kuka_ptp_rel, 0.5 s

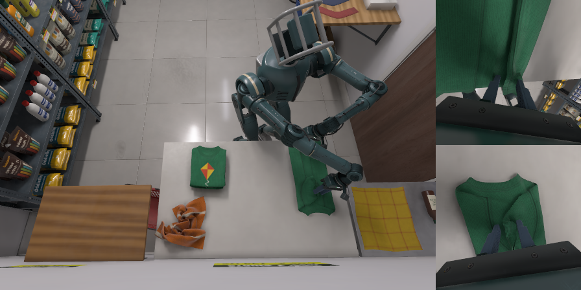R joints 95 -6 -112 29 -90 99 -124, 616 -134 32, -2 -47 -88, -42 -80 43, 35. L joints 91 21 -93 107 106 -65 55, 343 -58 29, -22 -40 -89, -41 -79 45, 35. Torso joints 267. Base. Camera 605 -670 1182, -36 17 -92, 47 88 -2

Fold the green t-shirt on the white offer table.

R: PTP_REL {A1 -0.12, A2 -1.12, A3 0.00, A4 -2.10, A5 -0.02, A6 0.27, A7 -1.03}
L: PTP_REL {A1 0.00, A2 0.87, A3 0.13, A4 0.62, A5 -0.31, A6 0.36, A7 0.20}
